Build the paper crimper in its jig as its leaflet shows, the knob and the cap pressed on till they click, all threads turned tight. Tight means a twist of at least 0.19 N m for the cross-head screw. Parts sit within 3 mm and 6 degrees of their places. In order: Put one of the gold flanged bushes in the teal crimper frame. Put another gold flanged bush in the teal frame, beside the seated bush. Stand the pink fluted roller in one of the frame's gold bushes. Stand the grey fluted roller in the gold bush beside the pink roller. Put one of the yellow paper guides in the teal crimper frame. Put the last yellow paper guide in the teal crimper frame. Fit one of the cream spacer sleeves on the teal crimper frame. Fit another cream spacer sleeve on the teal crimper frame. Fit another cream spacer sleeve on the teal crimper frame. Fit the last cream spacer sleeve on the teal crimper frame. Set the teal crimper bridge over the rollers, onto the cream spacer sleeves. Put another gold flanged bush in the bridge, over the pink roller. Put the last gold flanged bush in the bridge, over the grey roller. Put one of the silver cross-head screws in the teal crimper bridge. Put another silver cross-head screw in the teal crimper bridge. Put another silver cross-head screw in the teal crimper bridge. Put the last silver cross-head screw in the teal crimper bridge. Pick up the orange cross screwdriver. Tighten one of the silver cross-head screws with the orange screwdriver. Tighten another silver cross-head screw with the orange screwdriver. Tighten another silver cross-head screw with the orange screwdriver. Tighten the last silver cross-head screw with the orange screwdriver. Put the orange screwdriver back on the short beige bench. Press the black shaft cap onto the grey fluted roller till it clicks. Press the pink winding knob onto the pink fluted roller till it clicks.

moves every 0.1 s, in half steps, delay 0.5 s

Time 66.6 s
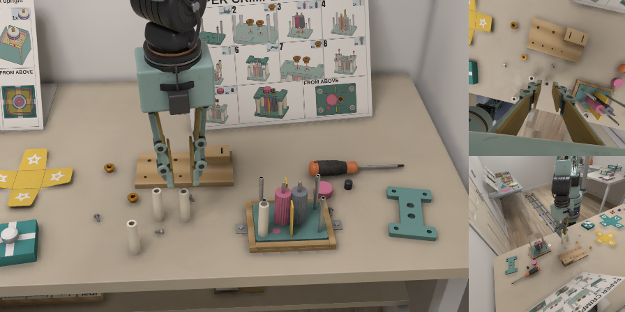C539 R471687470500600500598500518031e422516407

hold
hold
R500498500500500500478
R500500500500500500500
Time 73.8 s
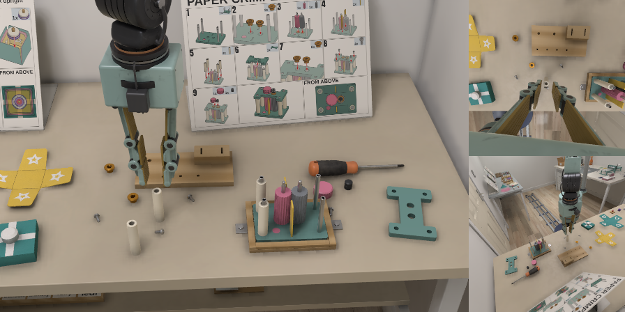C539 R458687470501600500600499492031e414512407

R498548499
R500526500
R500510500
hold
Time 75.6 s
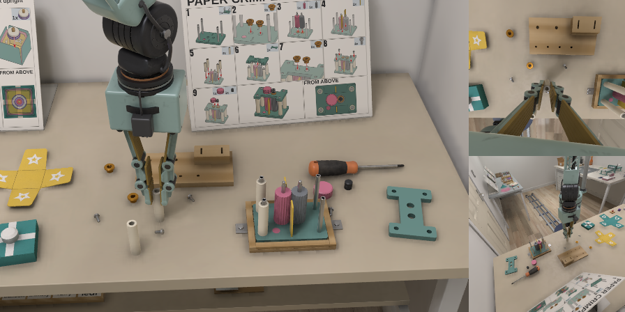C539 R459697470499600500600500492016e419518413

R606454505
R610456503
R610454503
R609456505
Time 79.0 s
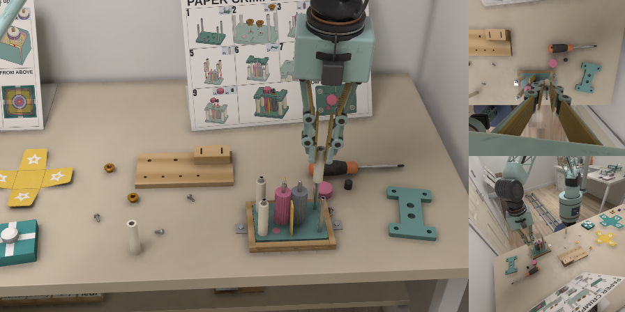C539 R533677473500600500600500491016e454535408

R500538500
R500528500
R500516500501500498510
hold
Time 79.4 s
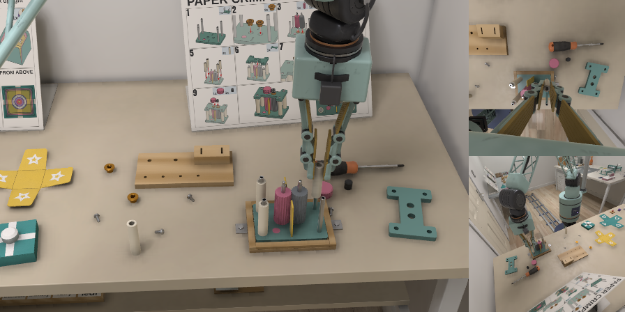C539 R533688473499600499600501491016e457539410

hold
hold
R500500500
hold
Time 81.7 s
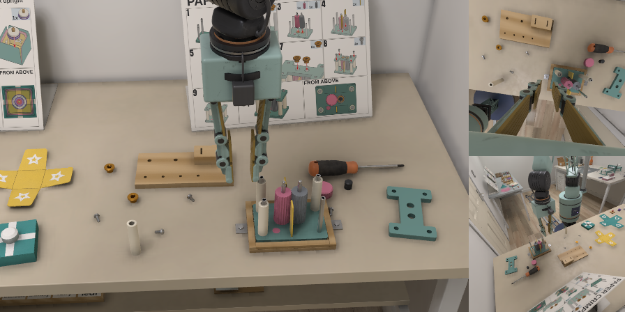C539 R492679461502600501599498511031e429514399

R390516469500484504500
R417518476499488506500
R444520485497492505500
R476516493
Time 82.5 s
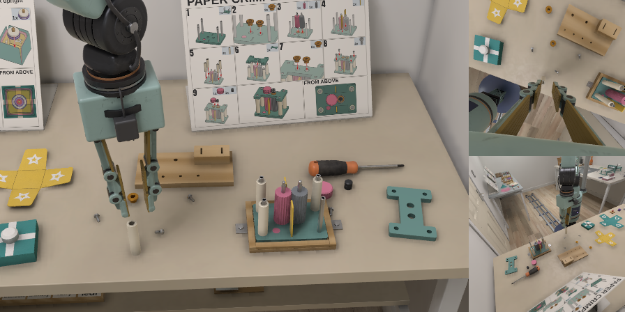C539 R451686450502600501595498530031e409505394

R502552501
R502564501
R500548500
R498526499
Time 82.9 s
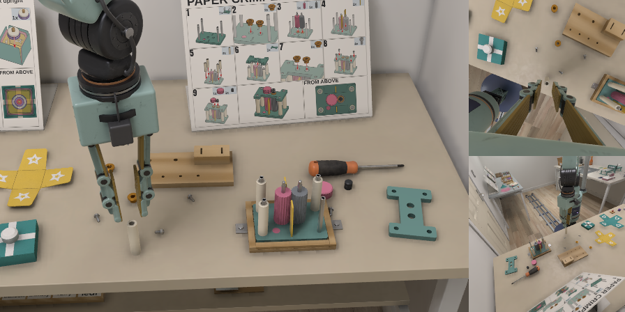C539 R450686449500600500595500531031e409505395

hold
hold
R500500500500500500478
hold
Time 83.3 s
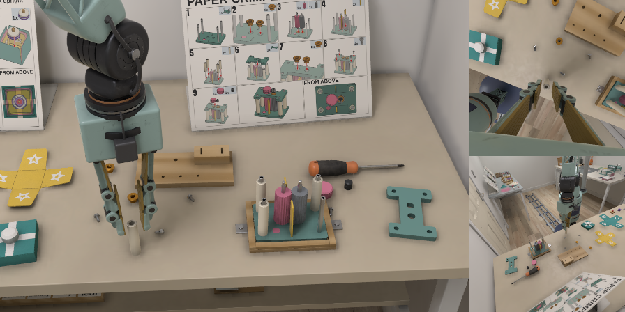C539 R450697449499600499595501531031e415510402

hold
hold
hold
hold
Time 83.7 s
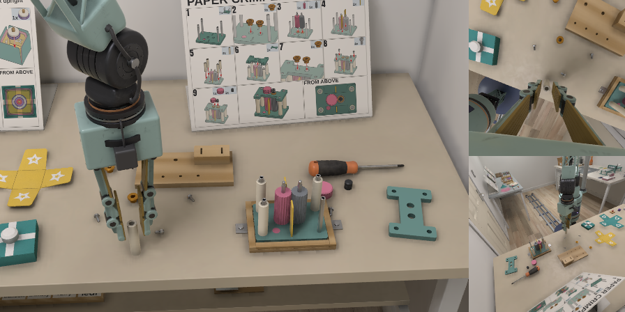C539 R450698449500600500595501531030e416511403

R500480500
R504458500
R528438503
R560434508
R590440509
R609450512
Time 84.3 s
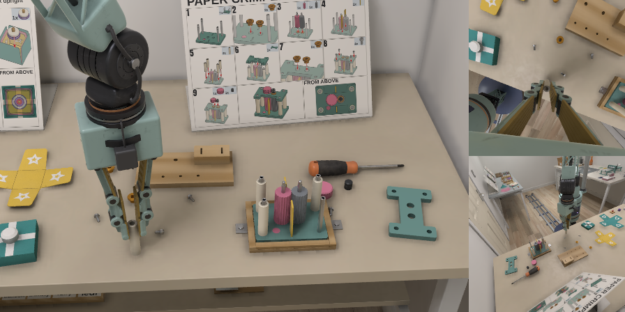C539 R450698449499600499595501531017e415510402

R620458514
R623458513
R623458513500502496500
R623458513
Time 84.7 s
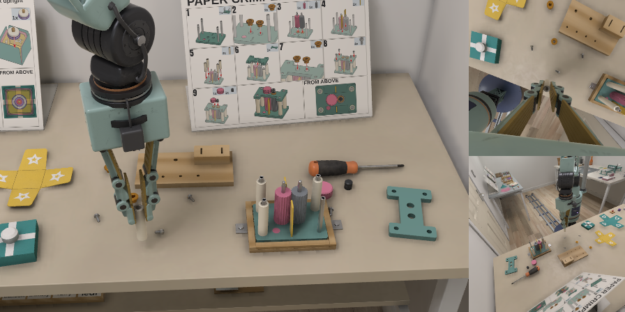C539 R458686450499600500595501531017e415507395

R623462513
R625466514
R627476513
R627482513
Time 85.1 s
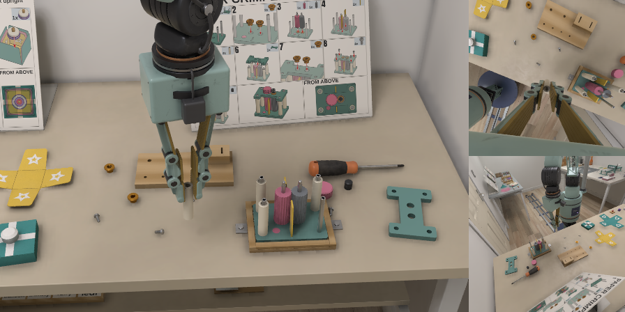C539 R481676453498600499595502531017e425510393

R629492514
R621500512
R586518507
R544532505
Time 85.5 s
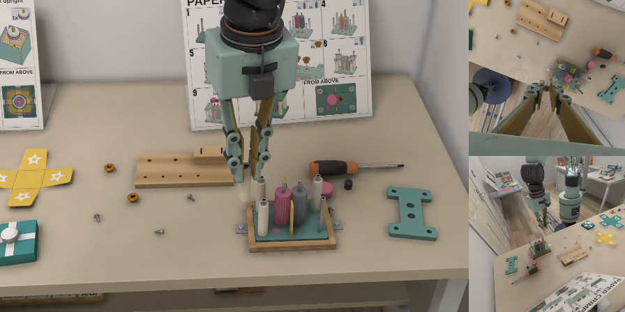C539 R506668455498600500595502530017e436516394

R512526503
R503512499
hold
hold
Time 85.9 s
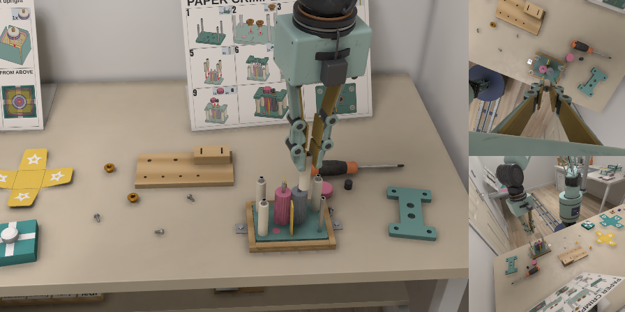C539 R531667458497600499595503530017e451527397

R502508501
R502514501
R502516501
R500514500
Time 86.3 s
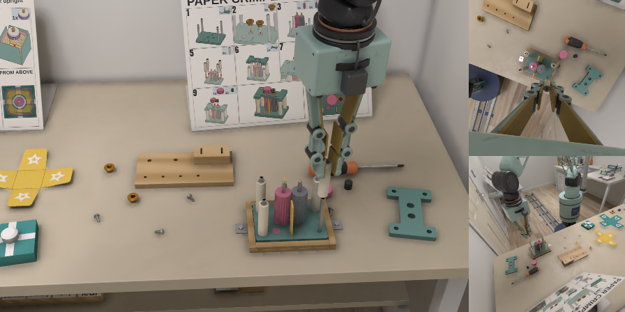C539 R533671458500600500595500530017e451527398

R500514500
R500514500
R500508500
hold
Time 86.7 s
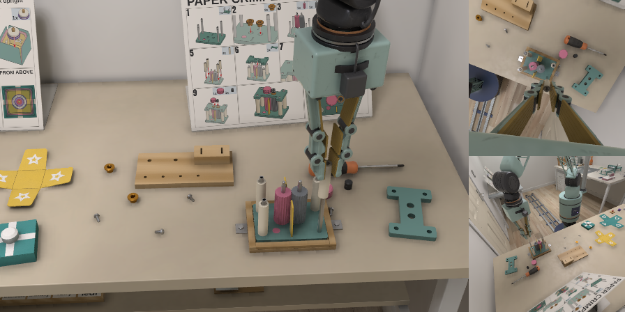C539 R534673458500600500595501530017e452528398

hold
R500512500
R500524500
R500540500
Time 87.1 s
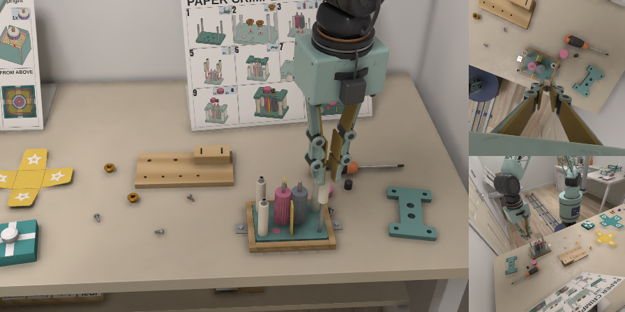C539 R534675458500600500595500530017e453529399

R500546500
R500550500
R500550500
R500546500
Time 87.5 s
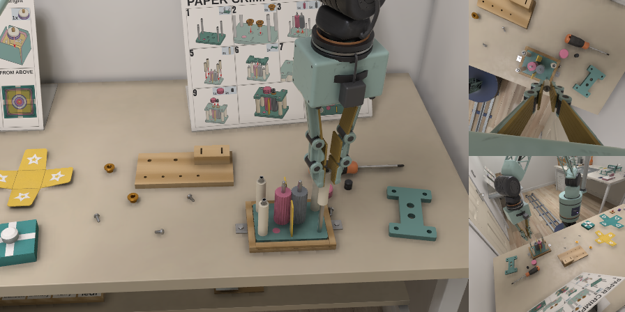C539 R534678458500600500595501530017e454530399

R500540500
R498526499
R500514500500500500510
R500504500500500500509
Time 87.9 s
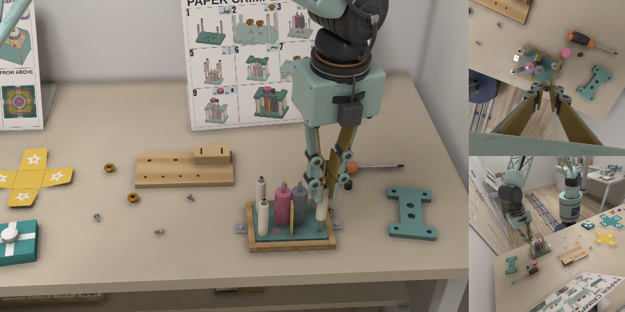C539 R534688458499600499595501530017e457534402

hold
hold
hold
hold
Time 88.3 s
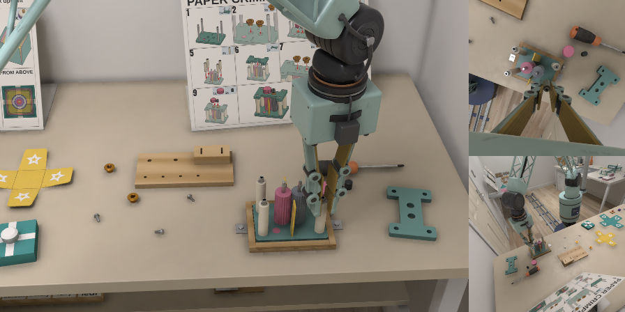C539 R534694458500600500595500530017e459536403

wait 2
R500484500
R500464500
R500438500
R506428501500500500532
R525434508500506500500
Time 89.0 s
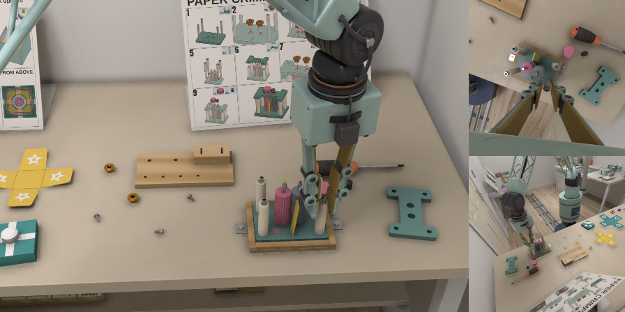C539 R534694458500600500595500530026e459537403

R551456516499514502500
R577494527499522502500
R591526531499526502500
R594552533500528500500
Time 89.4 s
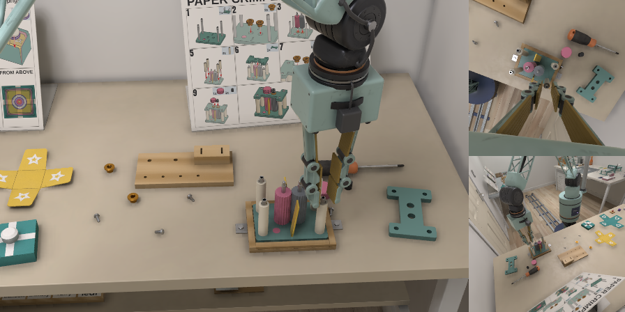C539 R534683458500600500595500530026e455532401

R593558532501526498500
R589562530502524497500
R589566530502524497500
R589570530502526497500
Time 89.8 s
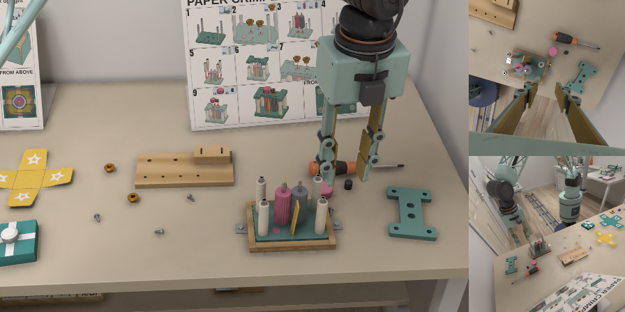C539 R547679463499600499599501517058e463540403

R583566529503524495500
R564558522503518495500
R540544515503512495500
R519524507
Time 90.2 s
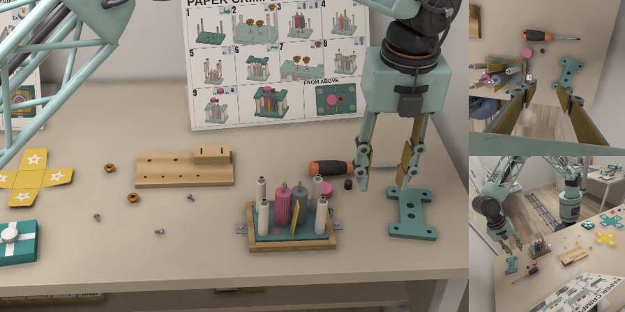C539 R566691469498600499600502499058e477560410

R508510502
hold
hold
R500518500
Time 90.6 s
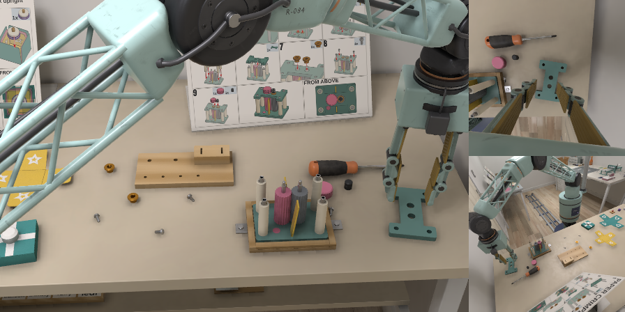C539 R579702474498600499599502486058e487578413

R499536497
R499544497
R500532500
R500514500
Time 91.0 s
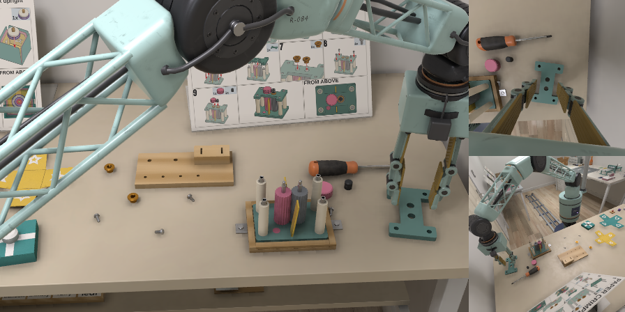C539 R580703474499600500599501485058e487578413

hold
hold
R500498500499500497476
hold
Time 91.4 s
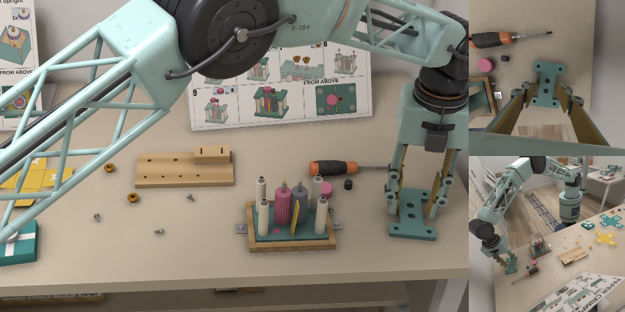C539 R580710474499600500599501485058e488581414

hold
hold
hold
hold
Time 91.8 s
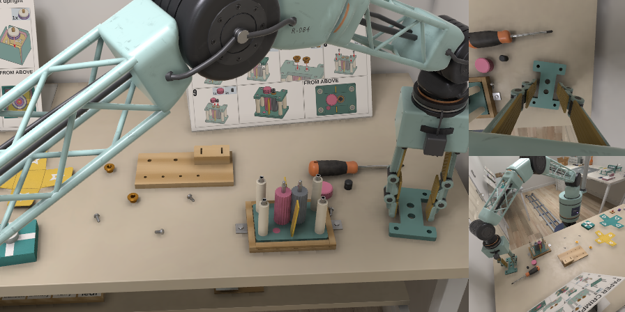C539 R580711473500600500599500485058e488580414

hold
hold
R500480500499500502490
R497458501499502502500
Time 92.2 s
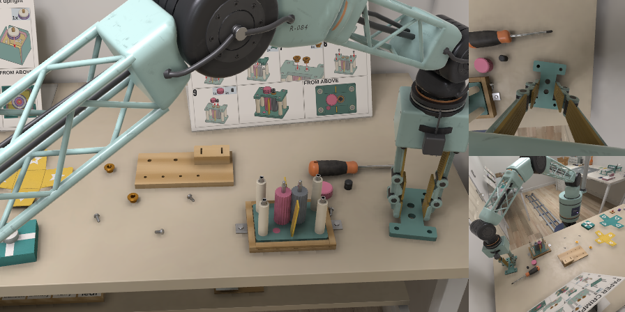C539 R579711473501600500599499485041e488580414

R479430499500514500500
R455416494500528500500
R427410489500546500500
R410412486499558502500
R402420485498564503500
R399424486497566505500
R399438486499568506500
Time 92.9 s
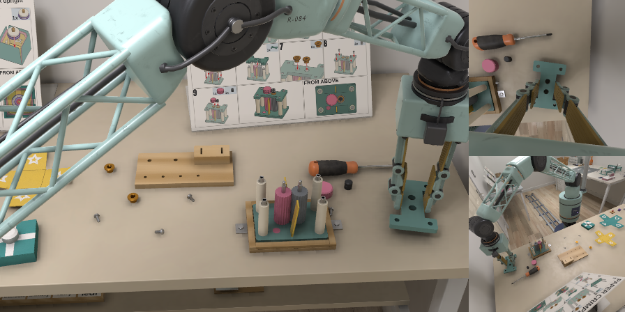C539 R577702473500600500598500479041e483571412

R397454485499568506500
R395472484499568506500
R394482486497568505500
R397490485497568505500
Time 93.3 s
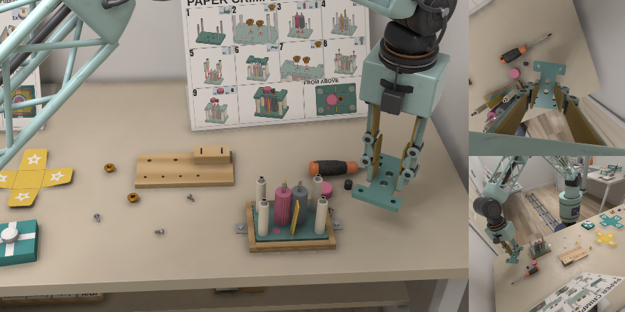C539 R559684471503600501581499441041e467547407

R402496485497564505500
R432514489500544504500
R465530496500524504500
R492528498
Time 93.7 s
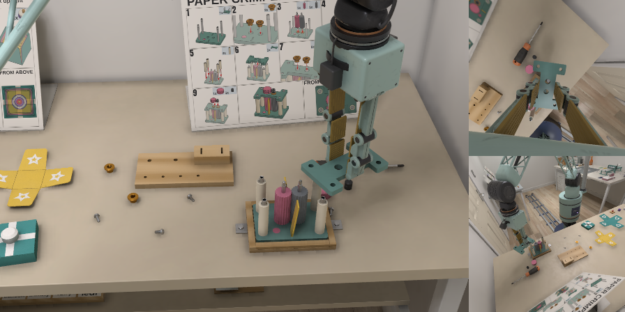C539 R538676468502600501544500410041e453532403

R498512499
hold
hold
R500504500
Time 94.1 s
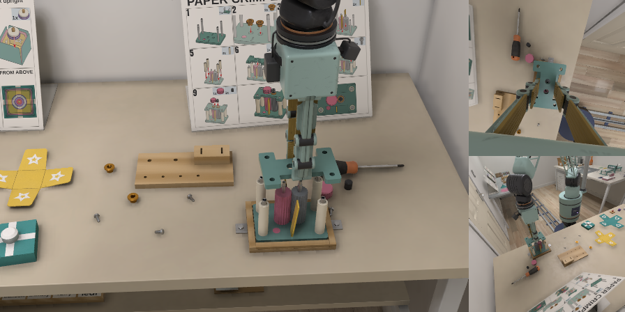C539 R521677465502600500507500400041e445526402

R500508500
R500516500
R500518500
R500520500
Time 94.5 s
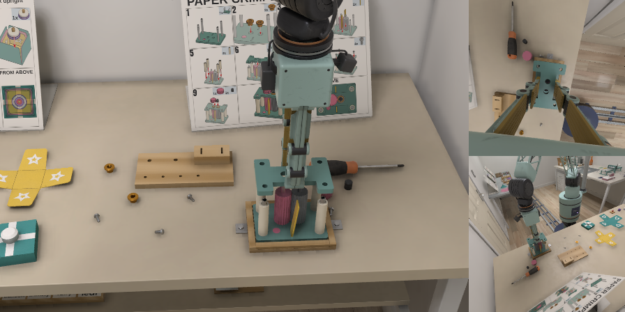C539 R520680465500600500505500400041e447527403

R498518499
R500516500
R500514500
R500510500
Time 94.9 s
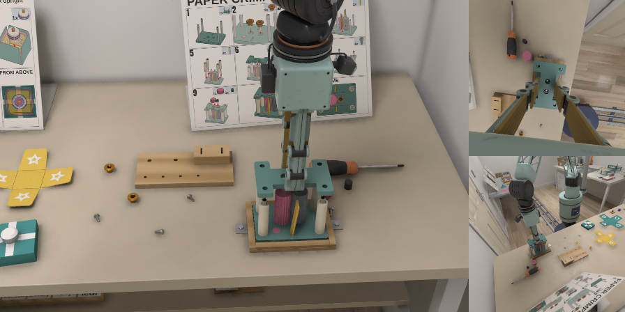C539 R520682465500600500505500400041e448528404

R500508500
hold
hold
hold
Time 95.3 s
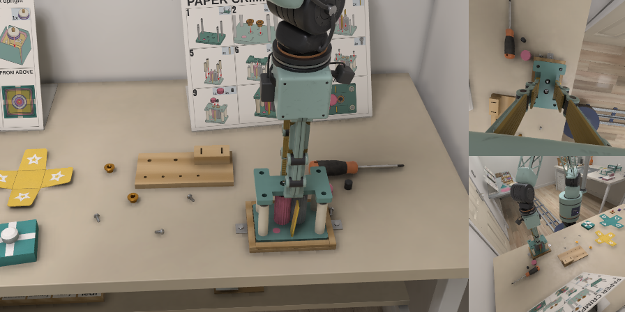C539 R520686465500600500505500400041e449529405

hold
R500500500500500500511
hold
hold
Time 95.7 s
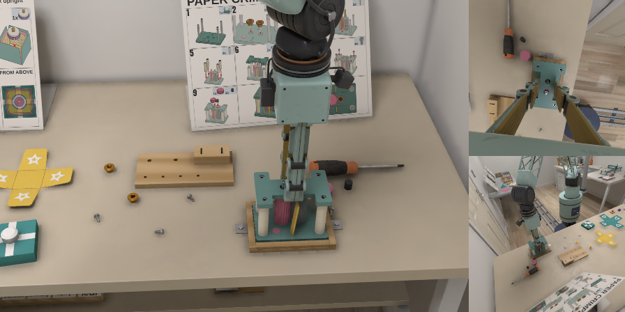C539 R520687465500600500505500400041e449530405

hold
hold
hold
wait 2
R500482500
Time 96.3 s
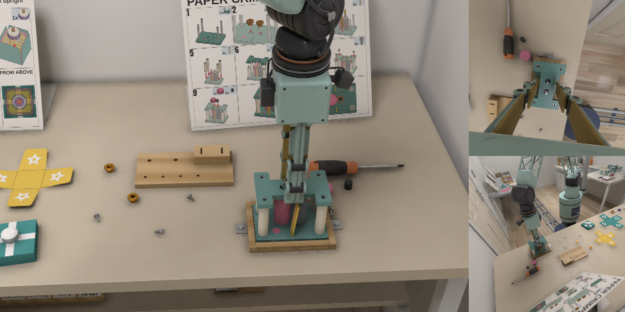C539 R520687465500600500505500400053e449530405

R497462501500500500482
R481440505
R459440510
R424464518
R400496524
R386520527
R386524527
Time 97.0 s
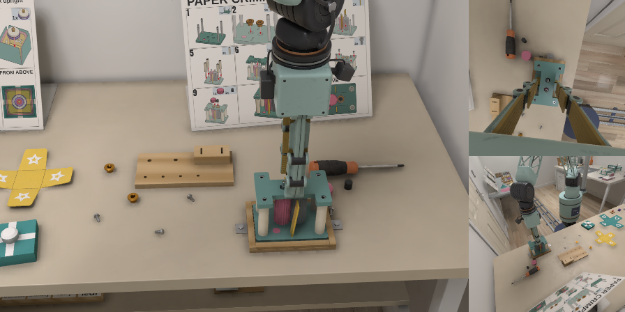C539 R519681465500600500505500400051e446527403

R386530527
R389538527
R391544526
R394546525
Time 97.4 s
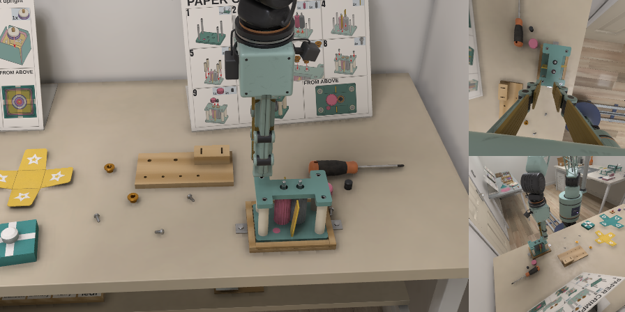C539 R501678470501600500505500400035e434520404

R394548525
R393548527
R393550527
R399550526
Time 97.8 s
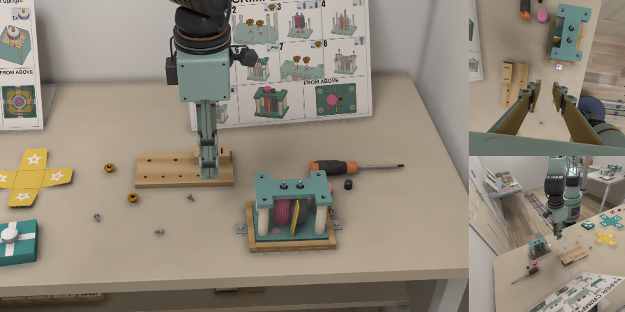C539 R478685475502600500505500400035e424518409

R421544518
R450534510
R479520504
hold
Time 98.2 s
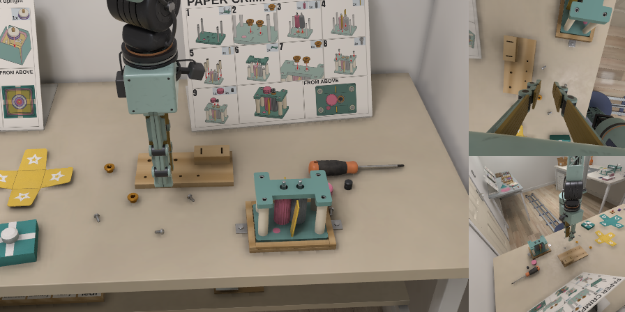C539 R456695481501600500505500400035e415519417

R502500501501500503500
hold
hold
R500520500
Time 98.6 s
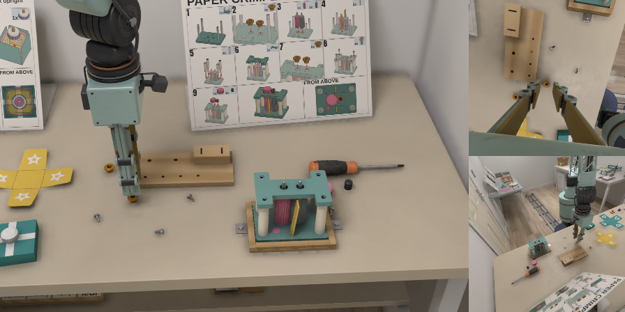C539 R444702483501600500505500400035e411521423

R502536501
R502542501
R500528500
R500514500
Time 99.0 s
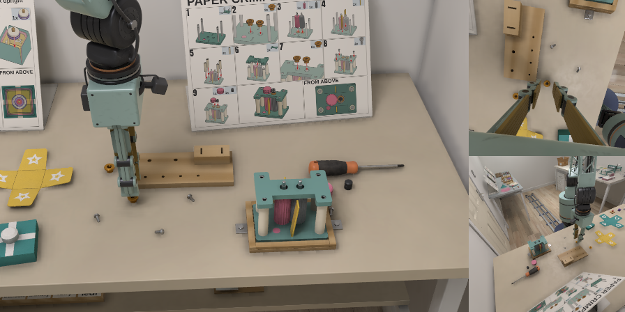C539 R444702483500600500505500400035e412521423

hold
hold
R500500500500500500478
R500500500
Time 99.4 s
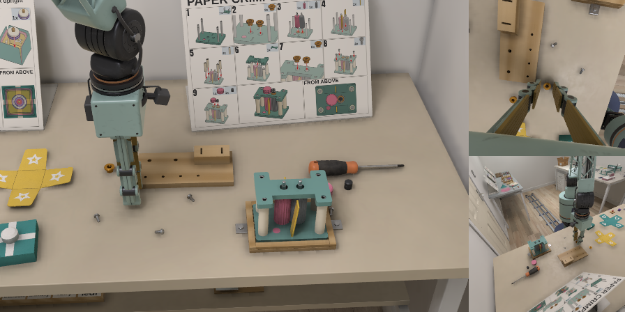C539 R444709484500600500505500400035e414525427

hold
hold
hold
hold
hold
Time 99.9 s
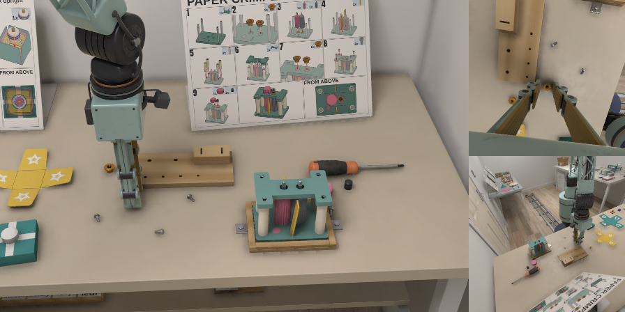C539 R444710484500600500505500400033e414526428

hold
R500482500
R503462499
R520440493
R542432488
R571436482
R593446477
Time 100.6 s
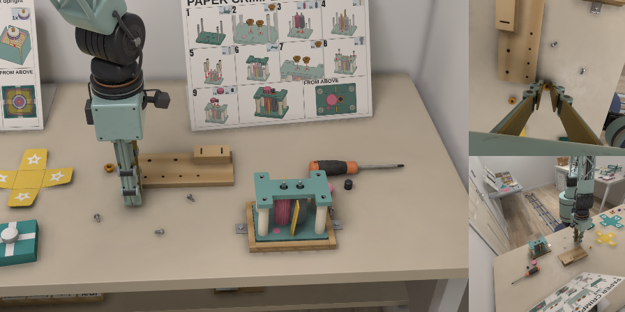C539 R444710484500600500505500400021e414525427

R606456475
R607456473
R607456473
R607458473
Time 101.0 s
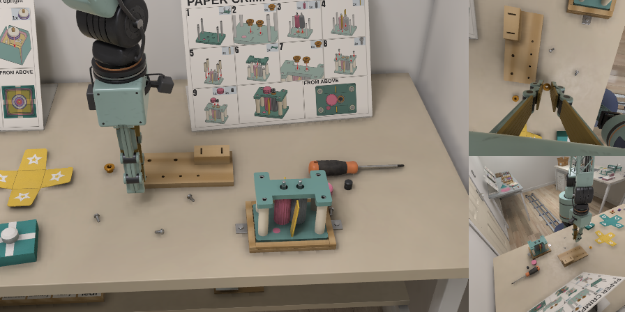C539 R450697482500600500505500400021e414519418

R608458471
R608458471
R608462471
R610468472
